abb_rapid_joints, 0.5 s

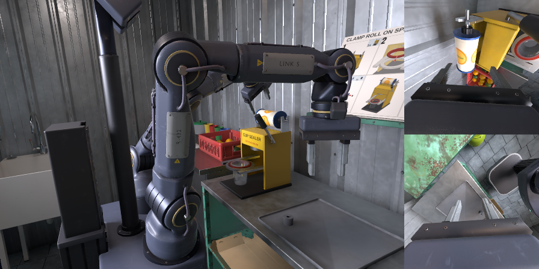R joints -12 1 -25 89 -19 86 113, 370 -385 285, 0 0 -100, -81 58 0, 50. L joints -66 63 -105 66 -142 -71 81, 590 141 385, 55 33 -77, -82 1 -58, 90. Torso joints 524. Base. Camera -87 -753 493, 39 90 -21, 91 -41 -6
T_ROB_R: MoveAbsJ [-11.9,0.7,-25.1,89.2,-19.2,85.6,113.2], vmax, fine, tool0;
T_ROB_R: g_MoveTo 49.7;
T_ROB_L: MoveAbsJ [-66.4,63.1,-104.7,65.6,-142.3,-71.1,80.8], vmax, fine, tool0;
T_ROB_L: g_MoveTo 89.6;
Set_torso [524.2];
Set_base [0.0,0.0,0.0];

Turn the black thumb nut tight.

T_ROB_R: MoveAbsJ [-11.8,0.8,-25.1,89.3,-19.2,85.4,113.2], vmax, fine, tool0;
T_ROB_L: MoveAbsJ [-73.4,62.1,-111.3,68.9,-143.1,-75.6,78.8], vmax, fine, tool0;
Set_base [0.0,-0.1,0.0];
